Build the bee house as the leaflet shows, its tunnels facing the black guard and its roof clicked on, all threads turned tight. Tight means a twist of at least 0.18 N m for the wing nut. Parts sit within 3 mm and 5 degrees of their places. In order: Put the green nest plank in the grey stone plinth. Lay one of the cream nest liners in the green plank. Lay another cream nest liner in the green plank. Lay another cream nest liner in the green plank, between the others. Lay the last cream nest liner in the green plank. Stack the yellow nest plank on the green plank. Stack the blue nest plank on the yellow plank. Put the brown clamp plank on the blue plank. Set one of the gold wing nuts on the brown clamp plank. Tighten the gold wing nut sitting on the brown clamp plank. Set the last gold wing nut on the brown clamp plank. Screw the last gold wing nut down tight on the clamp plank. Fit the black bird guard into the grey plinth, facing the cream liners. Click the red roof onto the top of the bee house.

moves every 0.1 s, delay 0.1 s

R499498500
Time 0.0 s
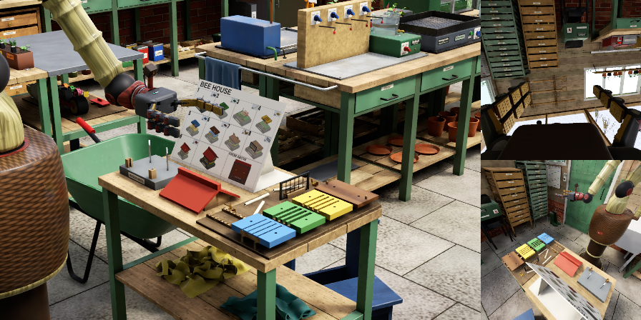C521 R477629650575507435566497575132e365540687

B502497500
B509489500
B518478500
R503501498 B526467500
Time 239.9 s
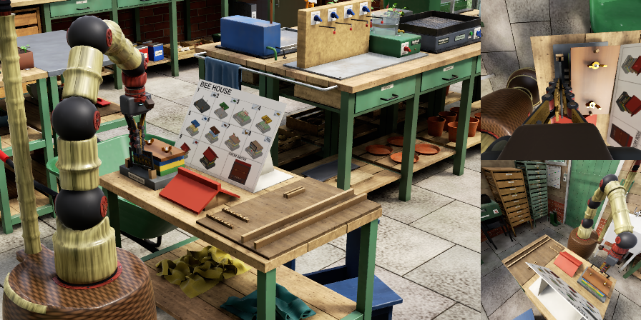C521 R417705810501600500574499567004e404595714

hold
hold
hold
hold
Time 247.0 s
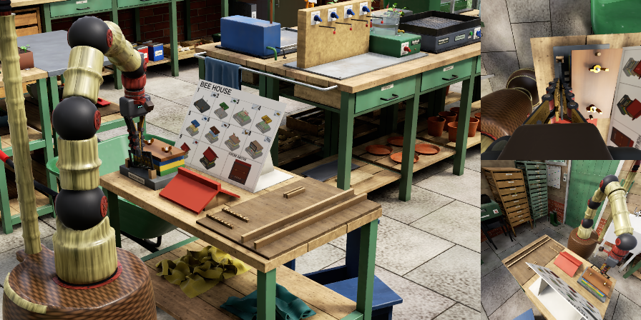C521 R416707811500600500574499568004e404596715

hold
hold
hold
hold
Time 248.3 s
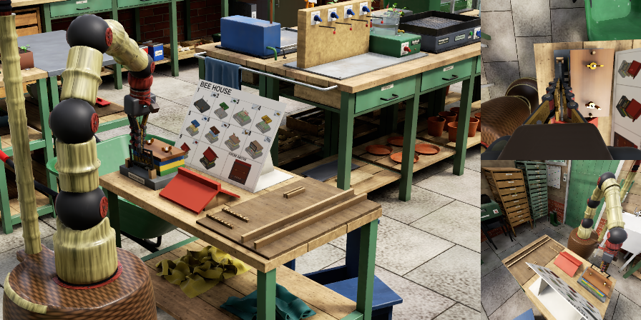C521 R417703810490599513573499568004e405593707

R498495501504500504500
R497497502503500502500
hold
hold
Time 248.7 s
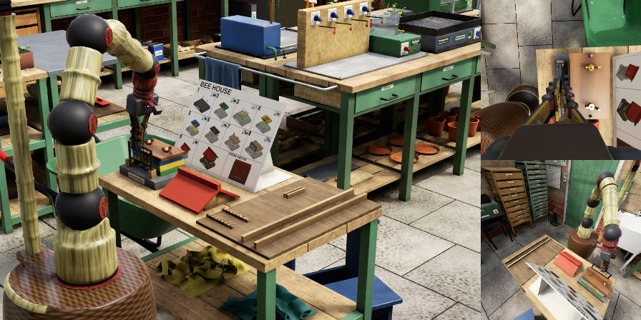C521 R417702810484597519573498568004e406593704

R499497499
R499498499500500501500
R500498499
hold
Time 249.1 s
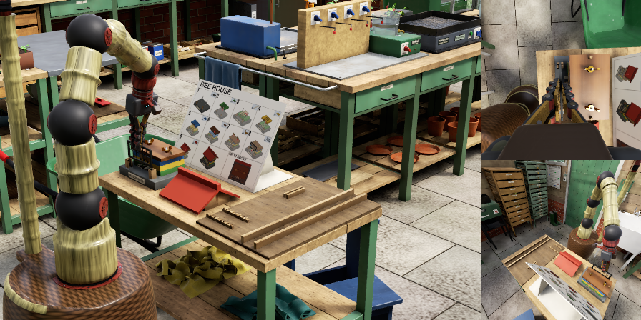C521 R416702811484597519573498568004e405593704

hold
hold
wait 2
R499499498
R499502498500499499500
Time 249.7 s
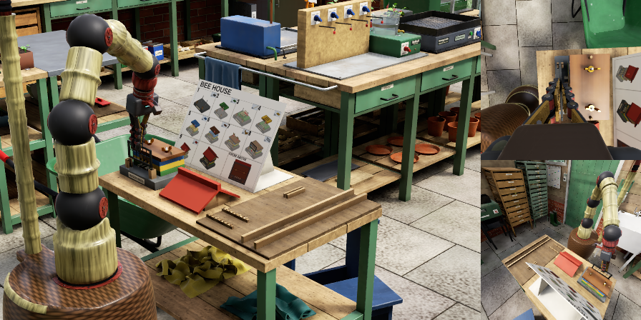C521 R416702811484597519573499568004e406593704

R499504498
R499504499
R500504499
R500504499
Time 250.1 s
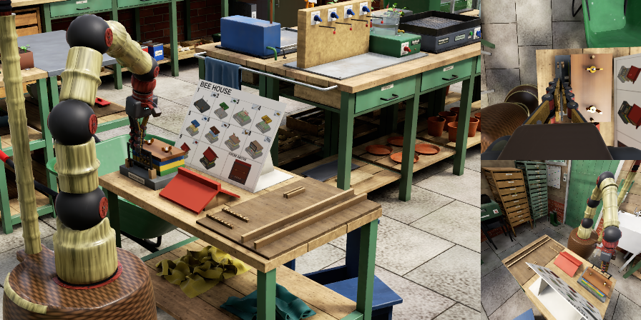C521 R416704811484597519573498569004e406593704

R500504498
R500504498
R500503498
R500504499
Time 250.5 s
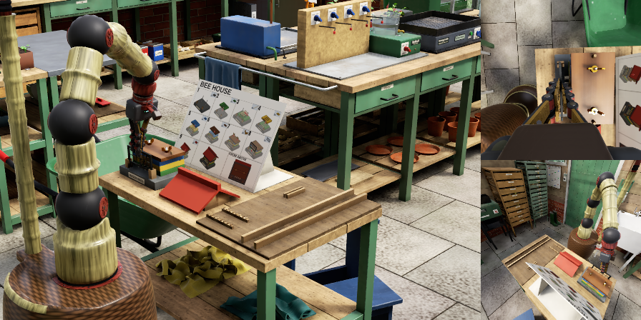C521 R416706810485597519573498568004e406593705

R500504499
R500504499
R500504498
R500504498
